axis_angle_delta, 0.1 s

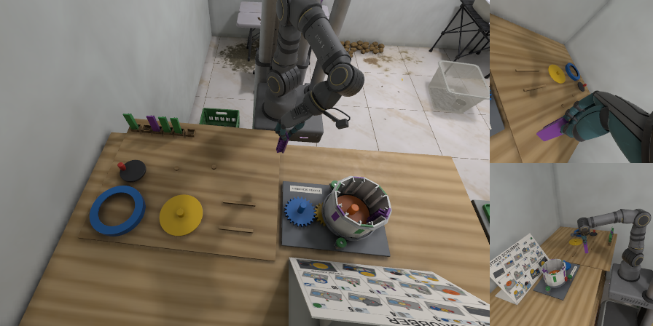R 379 0 1062, -12 -4 -99, 29 -96 0, 0, tips 12 33 105, 20 45 105, 5 46 105. Base. Camera 830 -87 1621, -53 -4 -85, -8 100 0

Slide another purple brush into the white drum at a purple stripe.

position: 1.8 4.5 1.1; rotation: -0.01 0.05 1.00 13.8; thumb: 0.2 1.9 -0.8; index: -0.2 -0.9 -0.4; middle: -0.1 -0.9 -0.5
